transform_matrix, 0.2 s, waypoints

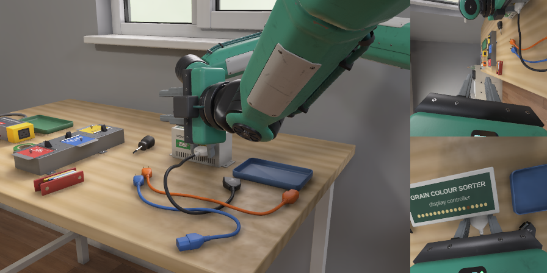R 523 -596 45, -11 -15 -98, -82 58 0, 39. L 596 -299 234, 59 -79 -17, -1 21 -98, 30. Camera 572 368 392, -5 -95 -30, -100 6 0
right matrix: -0.569 -0.815 -0.109 0.523 -0.800 0.579 -0.155 -0.596 0.190 -0.001 -0.982 0.045; gripper: 0.039
left matrix: -0.805 -0.005 0.594 0.596 -0.581 0.211 -0.786 -0.299 -0.121 -0.978 -0.172 0.234; gripper: 0.030

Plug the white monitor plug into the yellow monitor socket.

right matrix: -0.567 -0.817 -0.109 0.526 -0.804 0.577 -0.144 -0.594 0.181 0.006 -0.984 0.045; gripper: 0.060
left matrix: -0.805 -0.005 0.593 0.598 -0.581 0.210 -0.786 -0.297 -0.120 -0.978 -0.172 0.234
